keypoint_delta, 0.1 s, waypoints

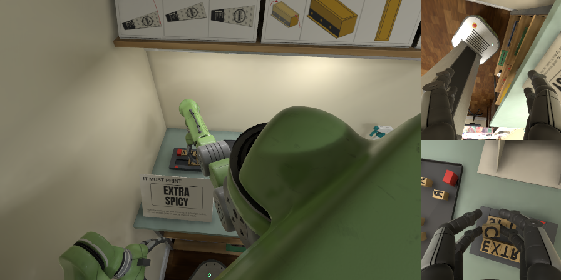R -54 722 513, 14 92 -38, -98 7 -18, 28, tips 18 -22 146, 18 22 147, -18 23 147, -18 -23 147. L -168 660 59, 30 95 2, -7 0 100, 126, tips 18 74 147, 18 -74 147, -18 -74 147, -18 74 147. Base. Head -50 49. Camera 1628, 0 75 66, 100 0 0

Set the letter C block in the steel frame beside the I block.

R466500490531499542538500502t500500500i500500500m500493498r500507498 L499500499502500501502500501 B500500500 E504500
